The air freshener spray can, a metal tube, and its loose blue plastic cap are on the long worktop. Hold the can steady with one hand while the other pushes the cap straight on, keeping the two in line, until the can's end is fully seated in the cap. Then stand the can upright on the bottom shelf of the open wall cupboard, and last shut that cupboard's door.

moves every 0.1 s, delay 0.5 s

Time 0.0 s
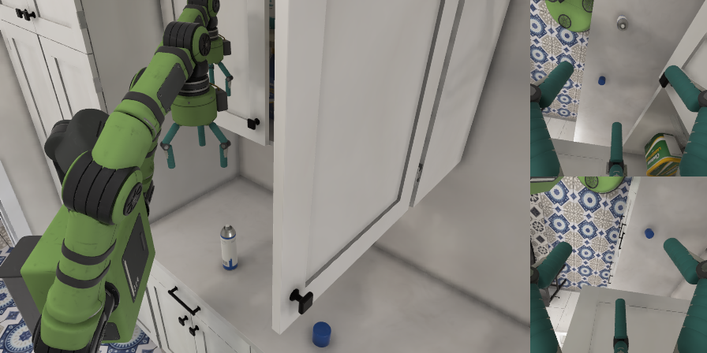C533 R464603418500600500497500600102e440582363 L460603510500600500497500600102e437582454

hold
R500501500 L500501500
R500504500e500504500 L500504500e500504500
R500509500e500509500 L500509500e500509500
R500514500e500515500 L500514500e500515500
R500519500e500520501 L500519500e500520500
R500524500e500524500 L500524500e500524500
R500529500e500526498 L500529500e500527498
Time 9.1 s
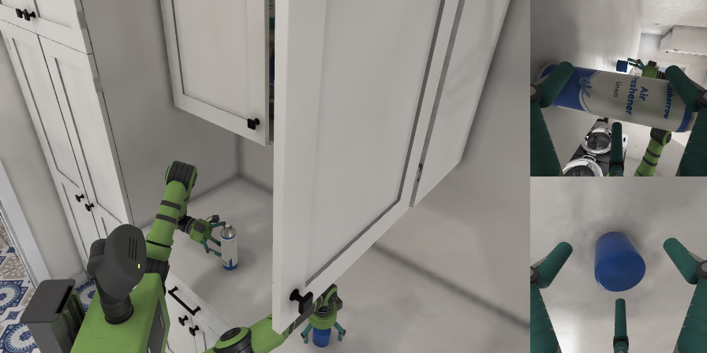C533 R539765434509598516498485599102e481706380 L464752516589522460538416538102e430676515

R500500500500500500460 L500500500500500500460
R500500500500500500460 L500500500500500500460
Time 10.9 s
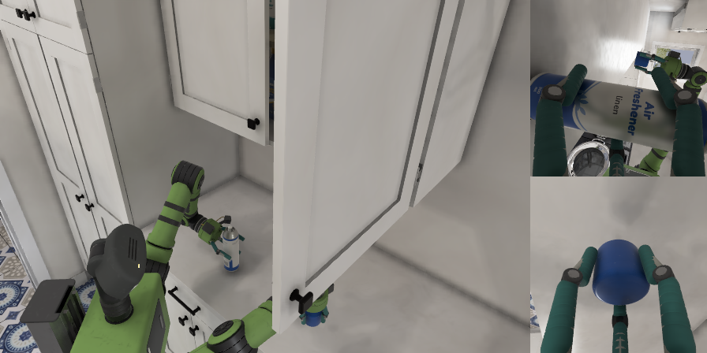C533 R531748439507598519496481598053e479697378 L472749507580527447546415526078e437672508

R450459522503498502500 L517498453504515503500
R447463522503498503500 L518498450505515503500
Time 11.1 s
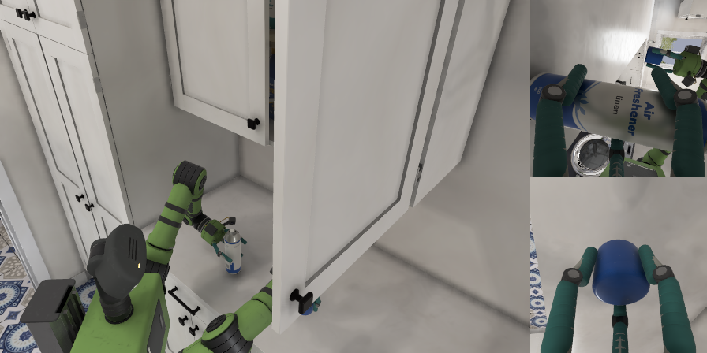C533 R524738441506598520495480598053e476691377 L474748501576529442549415521078e439670504

R446471521503498503500e479478503 L518497450505516503500e522495452
R448478519503498503500 L518496452505516502500e523498449
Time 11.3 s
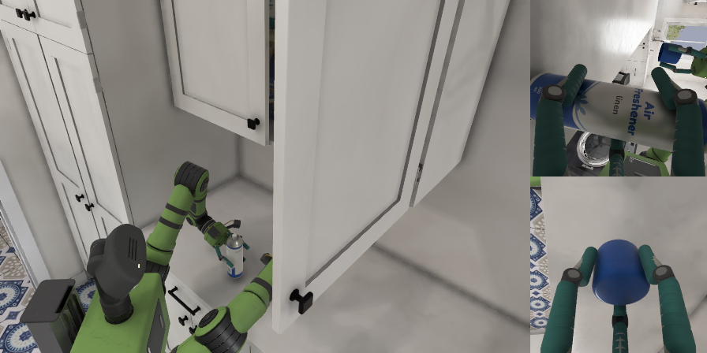C533 R517729445504598521495479598053e473686378 L476747495571532437551415515078e441668499

R457487514502498502500 L515497460504513502500e518500456
R468493510502498502500 L511497470503510502500e509500468
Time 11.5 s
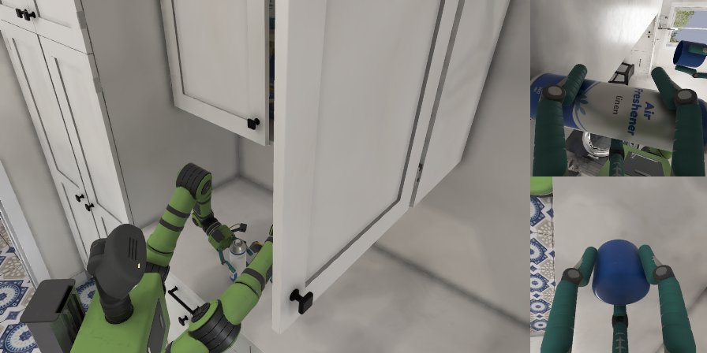C533 R509722449502597523494477597053e470682379 L479747487564535432554416508078e444666494

R482497506 L506498483
R492499503
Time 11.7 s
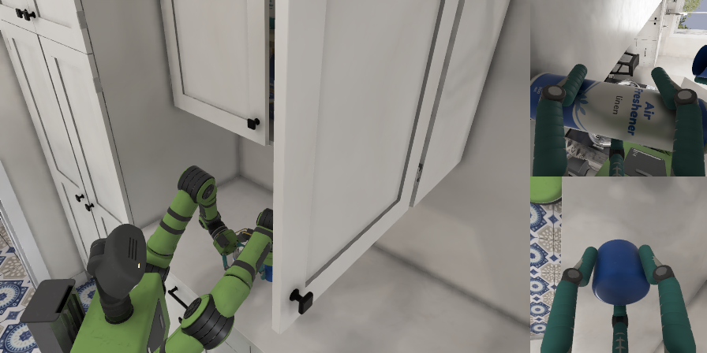C533 R500715453501597525493476597053e467679379 L482747478557538427556417501078e447665487

L501499499500501500500
hold
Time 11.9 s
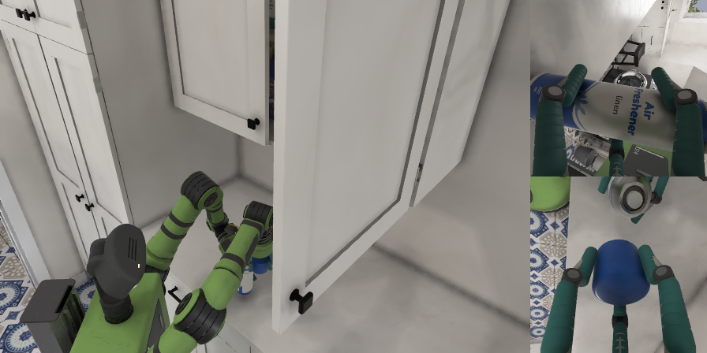C533 R491712456499597526492474596053e463675380 L485746470549541423557418492078e451664478

hold
hold
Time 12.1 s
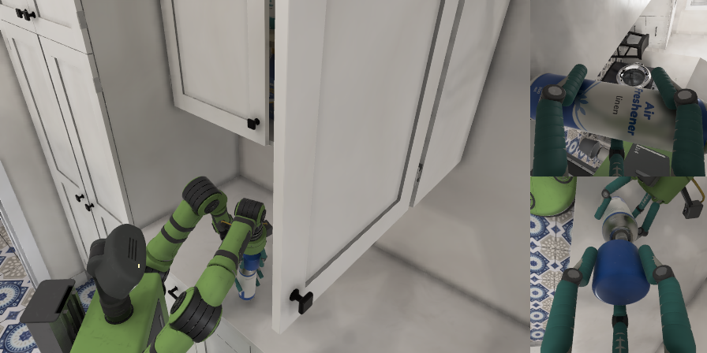C533 R486711457498596527491473596053e461673380 L487746465544543421557419488078e453664472

R501507501501500501500 L499499500
R501515503501500502500
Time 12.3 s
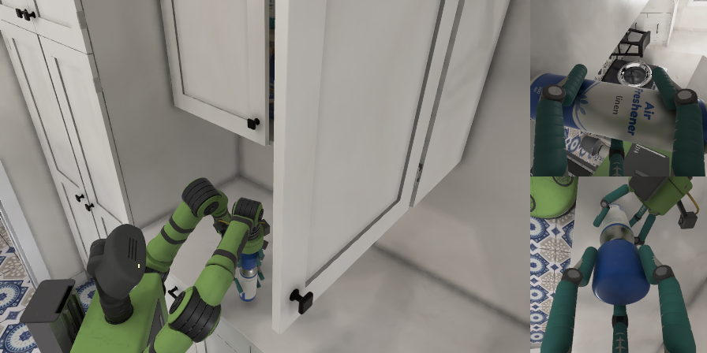C533 R485711458498596527491473596053e460672379 L488746464543543421557419487078e453664470

R501524505
R501526506
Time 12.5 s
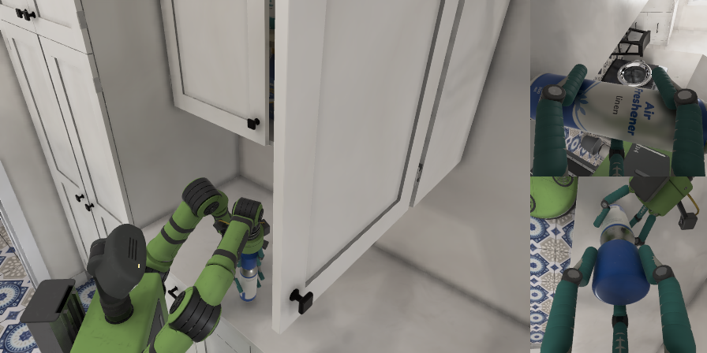C533 R485711458498596527491473596053e460672379 L488746464543543421557419487078e453664470

R499524505
R498519504
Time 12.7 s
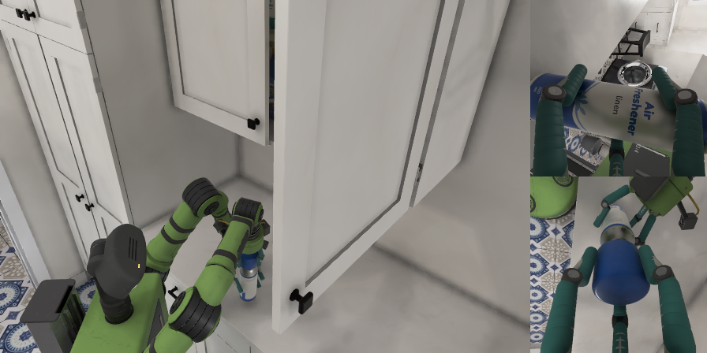C533 R485711458498596527491473596053e461672379 L488746464543543421557419487078e453664470

R498516503
R500515502
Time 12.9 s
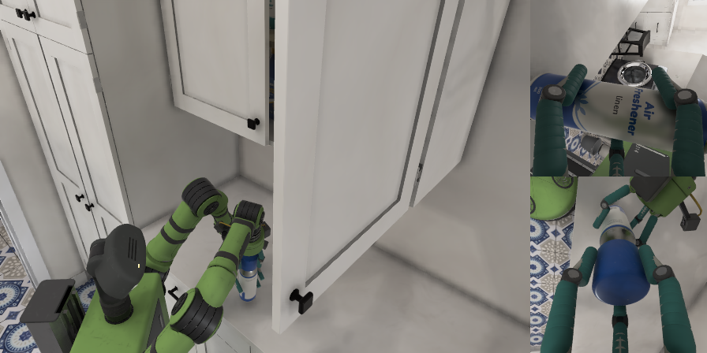C533 R485713458497596528492472596053e462673379 L487746464543543421557419487078e453664470

R500517503
R499519504
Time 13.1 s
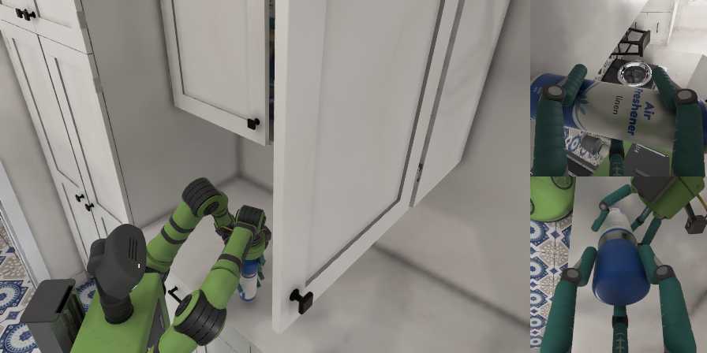C533 R485717459496596528492472596054e463674379 L488746464543543421557419487078e453664470

hold
hold
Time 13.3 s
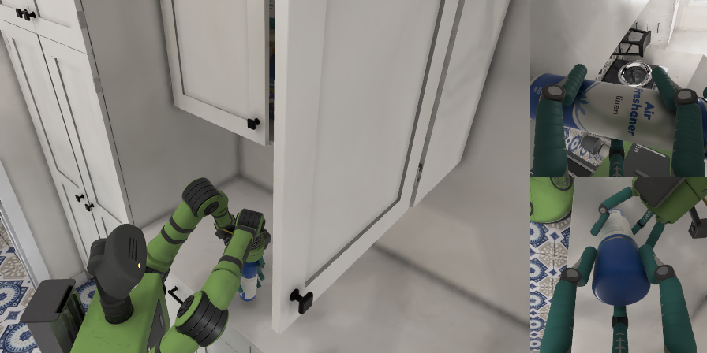C533 R485721460496596528492471595055e464675379 L488746464543544421558420486078e453664470

hold
R499507500
